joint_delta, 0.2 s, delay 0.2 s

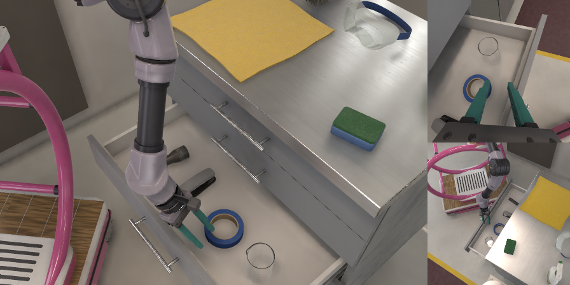R joints 83 89 -25 99 -8 -47 -105, 66 -657 601, -10 -50 -86, -87 46 -17, 40. Camera -442 -748 1582, 63 8 -77, 11 -99 -1

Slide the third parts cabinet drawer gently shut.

R633460550609365387564492
